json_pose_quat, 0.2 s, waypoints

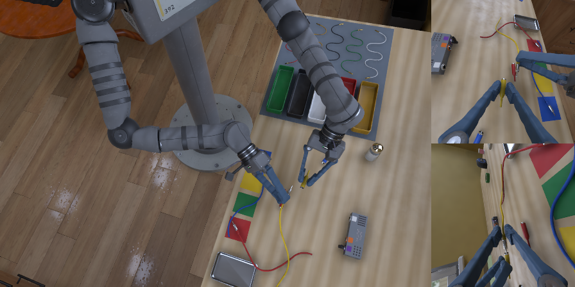R 724 -117 69, 91 2 -41, -39 -20 -90, 7. L 724 -19 64, 19 -60 -78, -90 -42 10, 11. Camera 867 -335 1057, -39 15 -91, 60 79 -12
{"right": {"position": [0.724, -0.117, 0.069], "rotation": [0.351, -0.653, 0.526, -0.417], "gripper": 0.007}, "left": {"position": [0.724, -0.019, 0.064], "rotation": [0.219, 0.804, -0.491, 0.254], "gripper": 0.011}}

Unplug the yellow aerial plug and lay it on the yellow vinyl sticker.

{"right": {"position": [0.710, -0.124, 0.077], "rotation": [0.295, -0.721, 0.491, -0.391], "gripper": 0.000}, "left": {"position": [0.752, -0.016, 0.043], "rotation": [0.170, 0.828, -0.451, 0.285], "gripper": 0.001}}
